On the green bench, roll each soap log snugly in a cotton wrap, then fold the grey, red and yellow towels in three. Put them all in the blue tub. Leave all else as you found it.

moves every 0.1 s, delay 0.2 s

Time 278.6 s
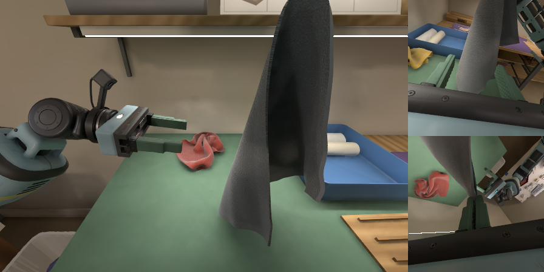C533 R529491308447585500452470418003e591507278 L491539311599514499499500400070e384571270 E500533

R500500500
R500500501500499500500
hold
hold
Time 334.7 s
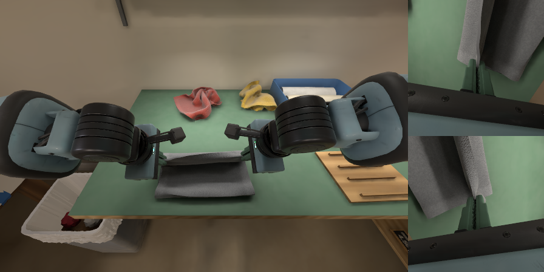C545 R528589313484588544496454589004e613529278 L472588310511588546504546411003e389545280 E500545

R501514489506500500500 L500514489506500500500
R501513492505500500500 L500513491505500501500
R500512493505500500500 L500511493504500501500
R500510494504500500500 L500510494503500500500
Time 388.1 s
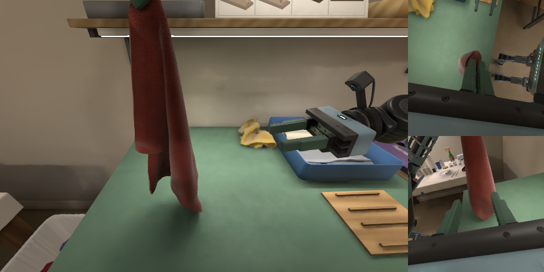C533 R535543312402518500500500600051e635552253 L480490314553585500501500400004e417502278 E500533

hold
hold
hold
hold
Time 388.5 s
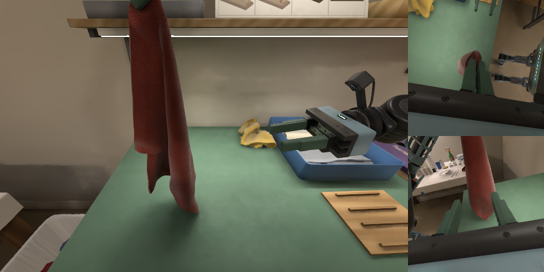C533 R535543312402518500500500600051e635552253 L480490314553585500501500400004e417502278 E500533

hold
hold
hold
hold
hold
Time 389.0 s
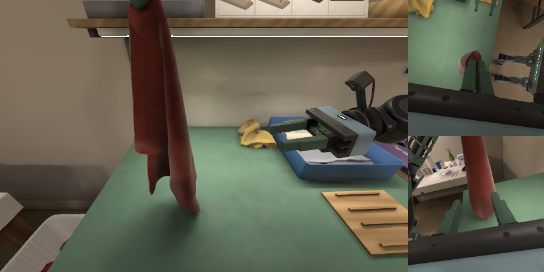C533 R535543312402518500500500600051e635552253 L480490314553585500501500400004e417502278 E500533

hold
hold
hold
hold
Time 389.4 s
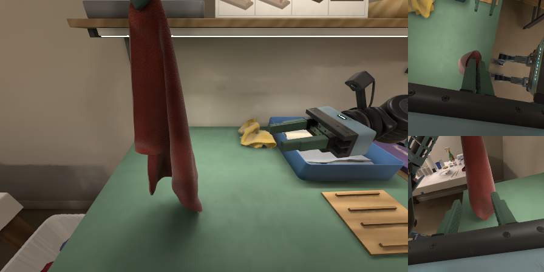C533 R535543312402518500500500600051e635552253 L480490314553585500501500400004e417502278 E500533

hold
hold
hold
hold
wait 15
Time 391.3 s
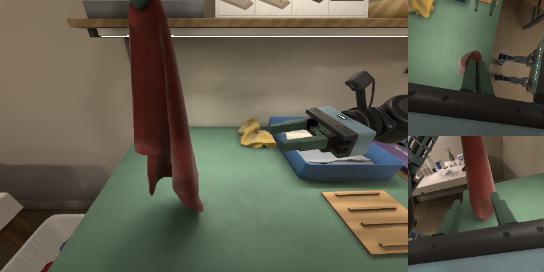C533 R535543312402518500500500600051e635552253 L480490314553585500501500400004e417502278 E500533

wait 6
L500500500499498500500
L500500500497495500500
L500500500495492500500
L500499500494491500500
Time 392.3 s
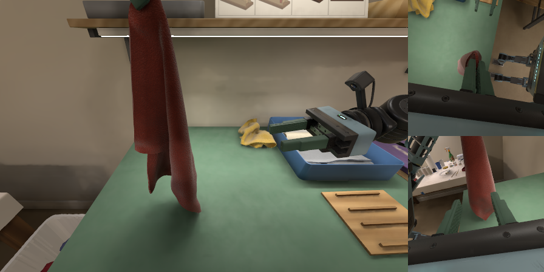C533 R535543312402518500500500600051e635552253 L480490314553585500503499400004e417502278 E500533

L500499500493489500500
L500500500492487500500
L500500500491486500500e497496497
L500500500491485500500
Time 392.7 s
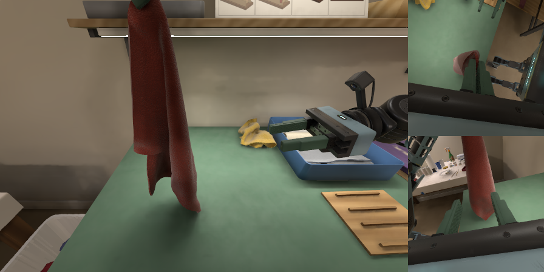C533 R535543312402518500500500600051e635552253 L480490314553585500518489402004e417502277 E500533

L500500500491484500500
L500500500490484500500
L500500500490484500500
L500500500490484500500
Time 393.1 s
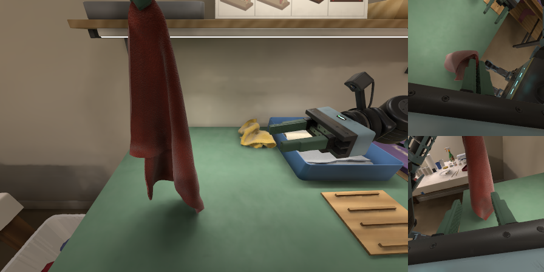C533 R535543312402518500500500600051e635552253 L480491315553585501540476412003e416501276 E500533

L500500500490484500500
L500499500490484500500
L500499500490484500500
L500500500490484500500
